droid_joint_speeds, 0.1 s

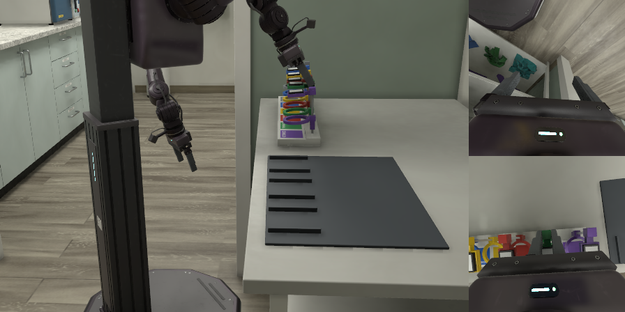R joints 127 14 -128 124 -70 -7 44, 454 -141 982, 44 -28 -85, -54 -84 0, 17. L joints 43 64 -127 111 12 -44 97, 220 270 637, 30 0 -96, 0 100 0, 110. Torso joints 735. Base. Camera -487 -1441 1305, 44 84 -33, 88 -47 -1

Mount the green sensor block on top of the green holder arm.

[0.00, 0.00, 0.00, 0.00, 0.00, 0.00, 0.00, 1.00, 0.00, 0.00, 0.00, 0.00, 0.00, 0.00, 0.00, 0.00, 0.000, 0.000, 0.000, 0.00]
